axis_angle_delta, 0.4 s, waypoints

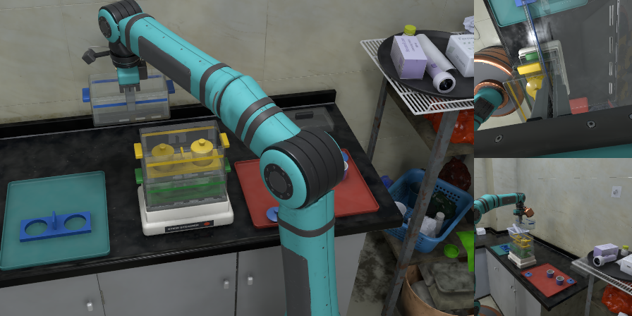R 459 521 1064, 0 0 -100, 92 39 0, 3. Base. Camera -653 77 1893, 75 12 -65, 18 -98 2

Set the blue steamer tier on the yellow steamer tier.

position: -4.6 -12.4 1.5; rotation: -0.49 -0.87 0.04 0.3; gripper: 0.0
base: 0.0 0.0 0.0
